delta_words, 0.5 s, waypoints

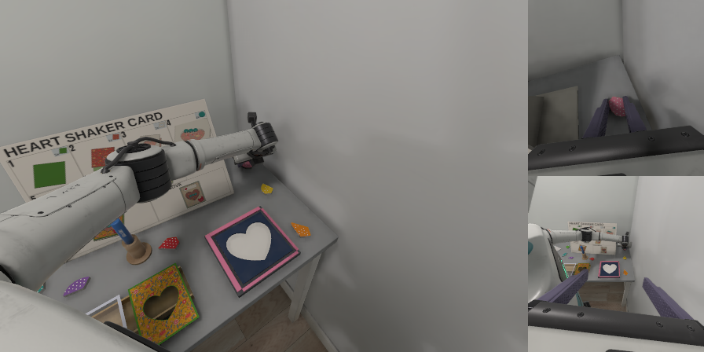R 225 99 18, -45 59 67, 87 10 48, 128. L -69 536 630, -26 79 56, 91 0 42, 33. Base. Head 22 44. Camera 553, 0 69 72, 100 0 0

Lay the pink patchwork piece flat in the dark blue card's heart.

R right 0 L up 23 near 1 cw 2 B500500500
